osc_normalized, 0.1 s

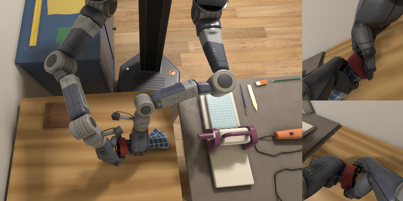R 617 -90 90, -36 30 -88, 93 21 -31, 68, tips 15 5 125, 21 89 125, 4 88 125, -13 83 122, -28 85 109. L 603 -46 46, 7 -24 -97, -98 -20 -2, 19, tips 15 -26 125, 21 -63 125, 4 -57 127, -13 -65 121, -28 -70 109. Base. Camera 714 11 939, -35 1 -94, -8 100 4

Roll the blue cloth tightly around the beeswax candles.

[-0.008, 0.012, 0.001, -0.026, -0.001, -0.003, -0.11, 0.000, 0.000, 0.000, 0.000, 0.000, 0.000, 0.000, 0.000, 0.000, 0.000, 0.000, 0.000, 0.000, 0.000, 0.000, -0.001, 0.002, 0.000, 0.000, 0.000, 0.000, 0.92, 0.000, 0.000, 0.000, 0.000, 0.000, 0.000, 0.000, 0.000, 0.000, 0.000, 0.000, 0.000, 0.000, 0.000, 0.000, 0.000, 0.000, 0.000]
